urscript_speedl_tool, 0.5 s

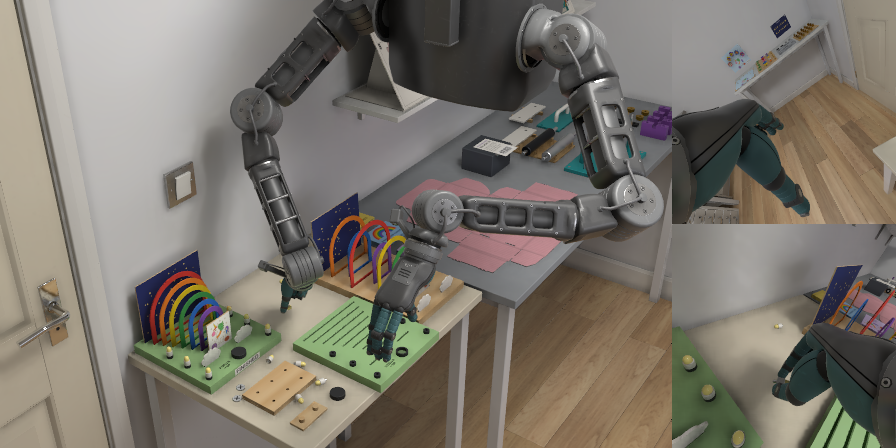R -150 1188 1677, -30 95 6, 20 0 98, 2, tips 16 34 124, 16 58 126, 7 44 68, -10 41 60. L 75 910 1197, 0 100 0, 61 0 79, 96, tips 15 12 123, 21 -106 124, 4 -106 125, -13 -107 122. Base. Camera 1244, -1 50 87, 100 3 0

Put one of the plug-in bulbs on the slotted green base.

speedl(in_tool([-0.091, -0.087, -0.034, -0.17, -1.11, 0.58]), a=5) # right
rq_move(254) # right
set_thumb([0.000, 0.010, -0.003]) # right
set_index([0.000, -0.010, -0.004]) # right
set_middle([0.000, 0.000, -0.007]) # right
set_ring([0.000, 0.002, -0.006]) # right
speedl(in_tool([0.000, 0.000, 0.000, 0.00, 0.00, 0.00]), a=5) # left
rq_move(0) # left
set_thumb([0.000, 0.000, 0.000]) # left
set_index([0.000, 0.000, 0.000]) # left
set_middle([0.000, 0.000, 0.000]) # left
set_ring([0.000, 0.000, 0.000]) # left
set_base([0.000, 0.000, 0.000])
